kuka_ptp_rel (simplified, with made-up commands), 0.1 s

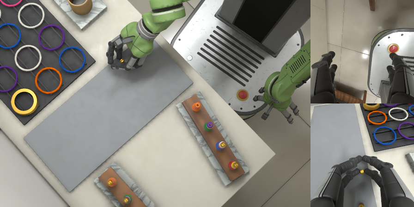R joints -7 -47 34 124 136 90 -89, 401 -234 814, 59 -23 -77, -37 -93 -1, 0, tips 18 -7 147, 18 8 147, -18 12 147, -18 -14 147. L joints -8 -26 6 58 150 49 -81, 139 239 393, -2 20 -98, 0 -98 -20, 126, tips 18 74 147, 18 -74 147, -18 -74 147, -18 74 147. Torso joints 636. Base. Camera 589 38 2146, -11 -9 -99, -59 81 0

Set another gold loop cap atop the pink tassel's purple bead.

R: PTP_REL {A1 -0.02, A2 -0.07, A3 0.21, A4 0.11, A5 -0.12, A6 0.32, A7 -0.20}
R: SET_thumb({thumb_x 0.0, thumb_y 1.1, thumb_z -0.5})
R: SET_index({index_x 0.0, index_y -1.1, index_z -0.4})
R: SET_middle({middle_x 0.0, middle_y -0.9, middle_z -0.2})
R: SET_ring({ring_x 0.0, ring_y 1.4, ring_z -0.1})
